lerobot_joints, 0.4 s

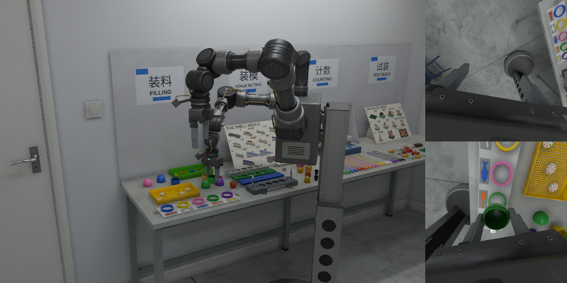R joints 96 -3 -114 94 -66 4 -58, 466 2 932, 0 0 -100, 90 -44 0, 52. L joints 0 138 4 108 -75 46 116, 357 523 1286, 0 0 -100, 0 -100 0, 110. Torso joints 802. Base. Camera -42 1758 1660, 26 -92 -28, -96 -27 0
{"right_j1.pos": 95.6, "right_j2.pos": -3.0, "right_j3.pos": -113.9, "right_j4.pos": 93.7, "right_j5.pos": -65.6, "right_j6.pos": 4.0, "right_j7.pos": -57.7, "right_grip.pos": 48, "left_j1.pos": -0.4, "left_j2.pos": 137.9, "left_j3.pos": 4.2, "left_j4.pos": 107.6, "left_j5.pos": -74.6, "left_j6.pos": 46.1, "left_j7.pos": 116.3, "left_grip.pos": 100, "t1.pos": 801.8, "forward.pos": 0.0, "left.pos": 0.0, "turn_left.pos": 0.0}

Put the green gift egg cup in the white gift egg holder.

{"right_j1.pos": 88.8, "right_j2.pos": -3.1, "right_j3.pos": -118.2, "right_j4.pos": 89.6, "right_j5.pos": -62.1, "right_j6.pos": -1.2, "right_j7.pos": -61.3, "right_grip.pos": 46, "left_j1.pos": -0.3, "left_j2.pos": 137.9, "left_j3.pos": 4.1, "left_j4.pos": 107.6, "left_j5.pos": -74.6, "left_j6.pos": 46.1, "left_j7.pos": 116.2, "left_grip.pos": 100, "t1.pos": 801.8, "forward.pos": 0.1, "left.pos": 0.0, "turn_left.pos": 0.0}
